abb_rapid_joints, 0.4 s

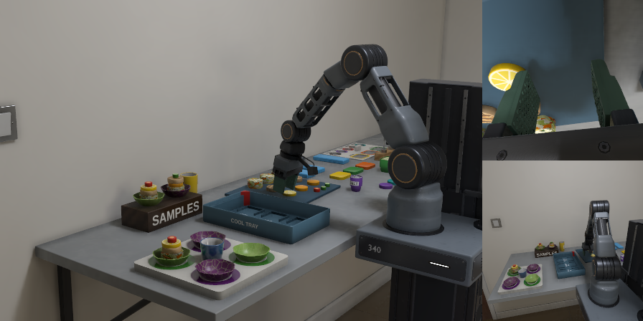R joints 102 30 108 5 31 -16, -29 -470 57, 0 -20 -98, 100 0 0, 51. Torso joints 511. Base. Camera 1623 631 609, -77 -59 -23, -61 79 1
MoveAbsJ [101.7,30.4,107.7,5.1,30.7,-15.9], vmax, fine, tool0;
g_MoveTo 50.8;
Set_torso [511.3];
Set_base [0.0,0.0,0.0];

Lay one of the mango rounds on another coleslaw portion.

MoveAbsJ [102.1,30.7,107.1,5.8,31.5,-16.8], vmax, fine, tool0;
Set_base [-10.0,0.0,0.0];
